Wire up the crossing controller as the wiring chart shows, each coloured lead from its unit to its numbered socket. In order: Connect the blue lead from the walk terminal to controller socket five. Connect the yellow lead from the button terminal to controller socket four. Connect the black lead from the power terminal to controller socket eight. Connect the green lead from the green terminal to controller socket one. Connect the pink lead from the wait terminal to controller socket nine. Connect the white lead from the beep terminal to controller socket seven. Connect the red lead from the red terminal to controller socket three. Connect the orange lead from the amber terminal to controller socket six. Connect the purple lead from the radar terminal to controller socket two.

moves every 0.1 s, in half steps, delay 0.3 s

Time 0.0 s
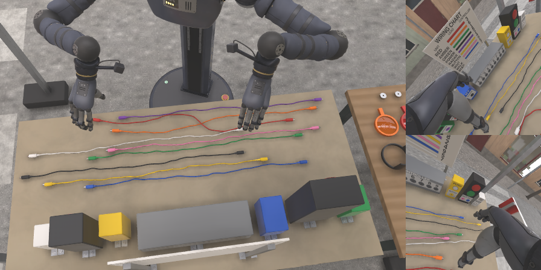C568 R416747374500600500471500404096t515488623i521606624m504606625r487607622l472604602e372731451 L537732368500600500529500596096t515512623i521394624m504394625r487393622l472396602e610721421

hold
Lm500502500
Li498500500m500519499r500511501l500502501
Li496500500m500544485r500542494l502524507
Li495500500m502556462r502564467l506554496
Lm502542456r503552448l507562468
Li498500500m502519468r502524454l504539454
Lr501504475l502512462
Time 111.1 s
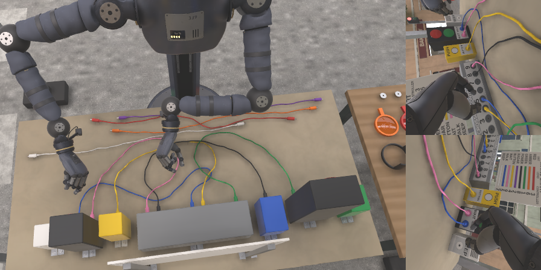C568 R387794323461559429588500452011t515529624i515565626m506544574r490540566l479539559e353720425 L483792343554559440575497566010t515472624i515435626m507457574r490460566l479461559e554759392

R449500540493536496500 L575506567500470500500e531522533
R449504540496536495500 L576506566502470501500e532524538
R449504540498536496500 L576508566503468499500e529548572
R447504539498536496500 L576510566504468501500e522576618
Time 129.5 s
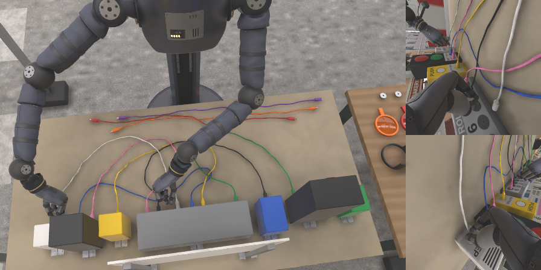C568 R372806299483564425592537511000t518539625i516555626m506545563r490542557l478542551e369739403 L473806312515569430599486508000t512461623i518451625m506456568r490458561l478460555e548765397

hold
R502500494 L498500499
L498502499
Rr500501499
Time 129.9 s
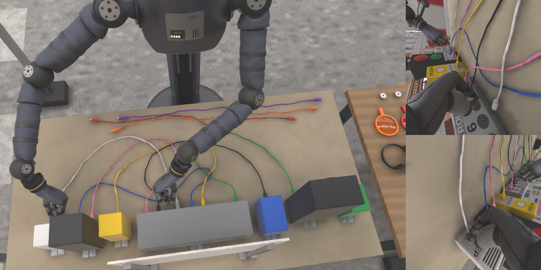C568 R372806300483564425592538511000t518539625i516555626m506545563r490542556l478542551e368739404 L473806311515570430599486508000t512461623i518451625m506456568r490458561l478460555e549765397

Rt498511496i502490496m500500502r500500501l500499501 Lt502501500i499497500m500501502r500501501l501500501
Rt497499498i500501498m500500504r500499504l501499504 L503500499t502507500i499489501m500501504r500501503l501501503
Rt497491499i499509499m500499506r500500506l500499505 Lt502511501i498484501m500500505r500501505
Rt497490500i499510500m500498508r500499505l500499504 Li498486501m500500504l500502503
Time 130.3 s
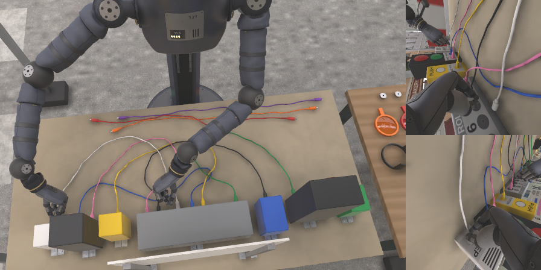C568 R372806300483564425592538511000t518539625i516555626m506545563r490542556l478542551e368739404 L473806311515569430599486508000t512461623i518451625m506456568r490458561l478460555e548765397

Rt498490500i499510501m500499506 Ll500500502
Rt499495500i499505501m500499504r500500502l500500502 Lt501502500i499497500l500500502
Rt500499500i500501500m500500502r500500502
Rt500501500i500499500r500500502
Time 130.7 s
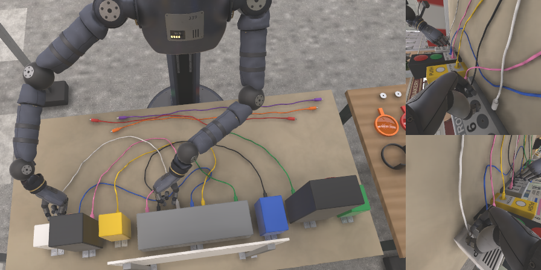C568 R372806299483563425592537510006t516532624i516561625m506544570r490542562l478540556e369739404 L473806311515570430599486508009t514470624i516437626m506456573r490460565l479461558e549765397

Rr500500502l501500501 L499498502
R499498502t500501500r500500502 L501496503
R499488509 L502494504498496503500t500499501
R499478516r500499501l500499501 L507492504497492508500
R497468522 L514494504495490511500t500499500
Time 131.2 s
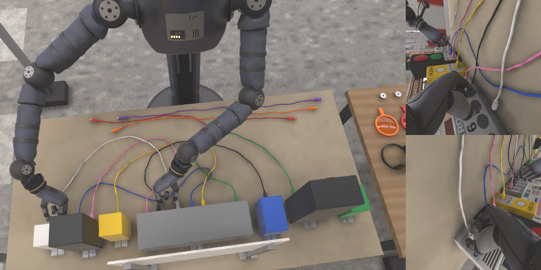C568 R372806299483563424592538510011t515528624i515565625m506543574r490541564l478540558e369739404 L473806311515570430599486508011t515472624i515434626m506457574r490460566l479461560e549765397

R498464528 L521498502493486514500
R498462532 L526504498494484516500
R496464531 L526508498496484517500
R497468527l501500500 L521510497496484514500
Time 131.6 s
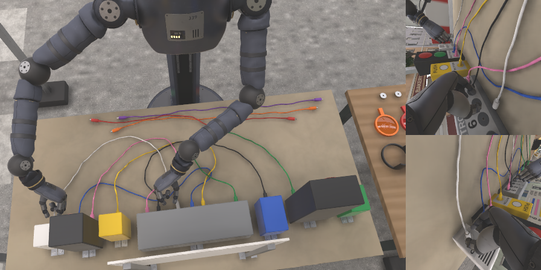C568 R371802302482563425592538510011t515529624i515565626m506543574r490540566l478539559e365736407 L474804312515569429599492513011t515471625i515434626m506457574r490460566l479461560e550767400

R497474522 L514510497496486509500
R498482518 L507508500497490508500
R498488513 L503506499498494506500
hold
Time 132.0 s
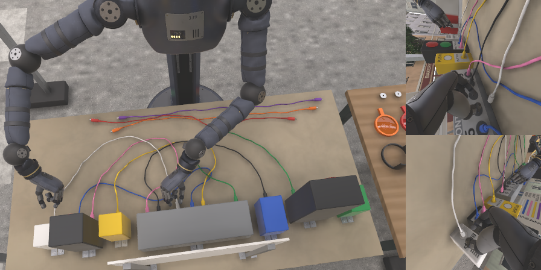C568 R371794308482563424592538510011t515528624i515565626m506543574r490540566l478539559e359730415 L480806311516568428597504525011t515471624i515434626m506457574r490460566l479461560e552773406

L500500500
hold
hold
hold
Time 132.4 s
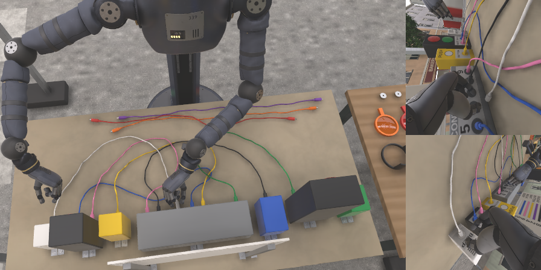C568 R370791311483563425592538510011t515528624i515565626m506543574r490540566l479539559e357727418 L481807311516568428595509530011t515471624i515434626m506457574r490460566l479461560e550775409

hold
hold
L501498503
hold
L501498503
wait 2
L500510500
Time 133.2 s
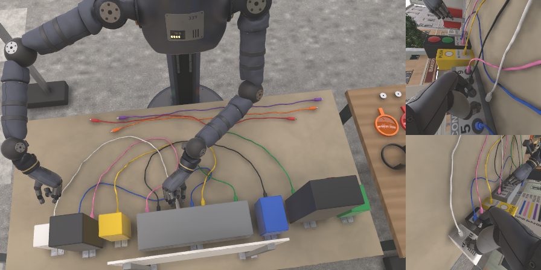C568 R370792311483563425592538510011t515528624i515565626m506543574r490540566l479539559e357727417 L480807312516568428595509530011t515471624i515434626m506457574r490460566l479461560e551775409

L500520500502500501500
L500528500
L500530500
L502528501
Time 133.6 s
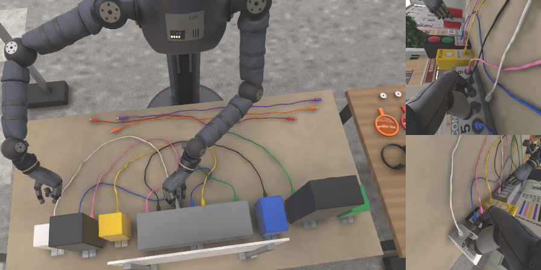C568 R371792311483563425592538510011t515528624i515565626m506543574r490540566l479539559e357727417 L481808312516568428595509530011t515471624i515434626m506457574r490460566l479461560e550775410

L502524501t500497500i500505500
L500518500t500496500i500506500
L500514500t500496500i500506500
L502508501503500499500t501496500i501507499
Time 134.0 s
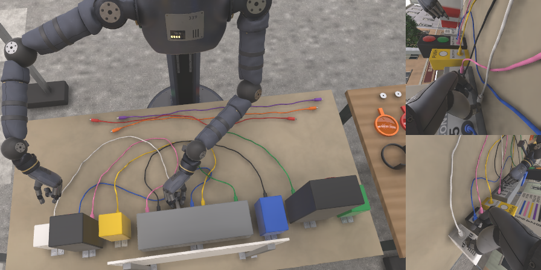C568 R371792311483563425592538510011t515528624i515565626m506543574r490540566l479539559e357727417 L480813312516569429595509530011t515471624i515434626m506457574r490460566l479461560e549776411

Lt503496500i501506500
Lt503496500i501507499
L503506499500500500500t503492498i501509497r500500499l500500499
L503504499t504483494i503518492m500500497r500500497l500500498
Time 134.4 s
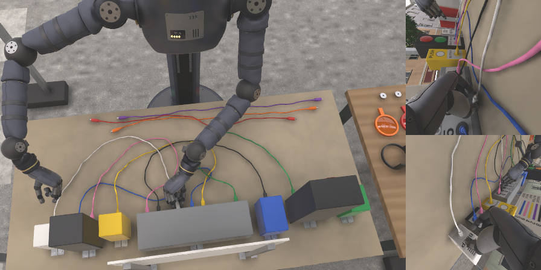C568 R371791311483563424592538510011t515528624i515565626m506543574r490540566l479539559e357727417 L480816312516568429595509530005t512468624i515440626m506457574r490460566l479461560e549776411

L503502499t505475490i505524488l501500497
L500488500501500498500m500500497r500500497
L498470503501502496500i505524489m500500497r500500497l501499497
L492454509501508491500t504483494i503517493m500500497
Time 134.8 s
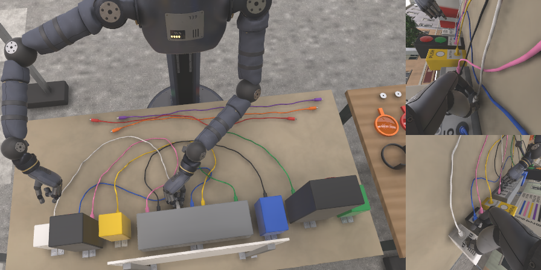C568 R370792311483563424592538510011t515528624i515565626m506543574r490540566l479539559e357727417 L480816312516569429595509530002t512467624i516443626m506457574r490460565l479461559e549776411

L483450515500512486500t503489497i502511496m500500497r500500497l500500498
L474460517499514483500m500500497r500500497l500500498
L470478516501514481500m500500497l500500498
L475494505502514482500m500500497r499499497l500499498
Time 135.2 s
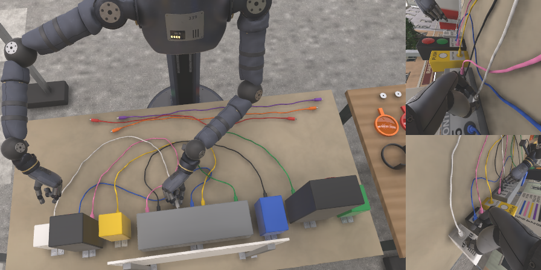C568 R370792311483563425592537510011t515528624i515565626m506543574r490540566l479539559e357727417 L480811313517568429596505527001t513466624i516444625m507456569r491460561l479460555e550775409

L482504495503512485500
L493508488502508489500m500499497l500499499
L500508486502504494500
L501504491r500499499l500499499
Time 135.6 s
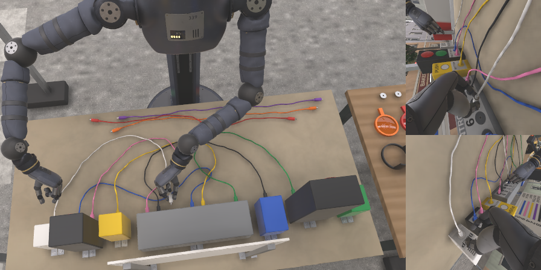C568 R370792311483563425592538510011t515528624i515565626m506543574r490540566l479539559e357727417 L474805315518566427598492517002t513467624i516443626m507456566r490460558l479460553e549771404

hold
hold
L499502494t502487496r500498499
L499504487500498500500
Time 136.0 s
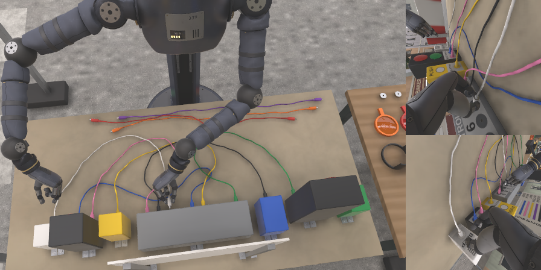C568 R371792311483563425592538510011t515528624i515565626m506543574r490540566l479539559e357727417 L473806313519566427598486513003t513467624i516443626m507455563r490459557l478459552e548768400

L498502484
L502500487
L502498489
L501500491
